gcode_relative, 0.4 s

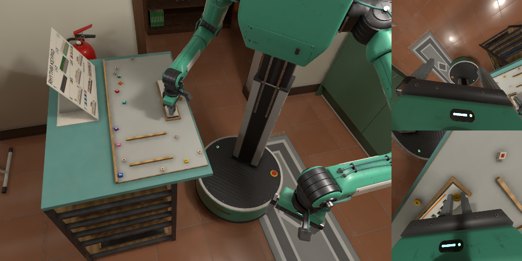R 248 -378 53, 0 0 -100, 99 13 0, 20. L 629 246 303, 0 0 -100, 0 -100 0, 110. Base. Camera 1039 115 1063, -57 -26 -78, -48 87 6

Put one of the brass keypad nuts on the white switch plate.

T1 G91 G1 X1.4 Y-0.8 Z-0.3 A0.3 B0.1 C-47.3 S10.6
T2 G91 G1 X0.1 Y-0.5 Z0.0
